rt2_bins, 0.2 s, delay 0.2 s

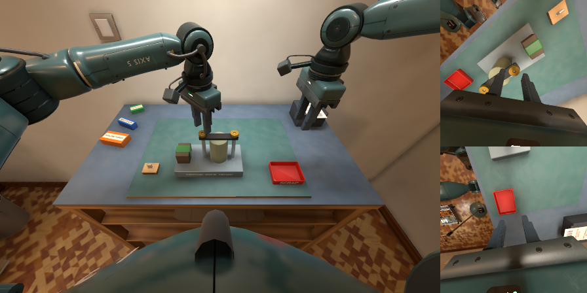R 463 -232 217, 0 0 -100, 100 4 0, 35. L 485 40 187, 1 0 -100, 76 65 1, 35. Base. Head -1 46. Camera 109 -2 492, 69 -2 -72, -2 -100 0

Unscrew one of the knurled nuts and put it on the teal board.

0 128 128 128 128 128 128 174 127 129 119 128 128 117 175 128 128 128 128 128
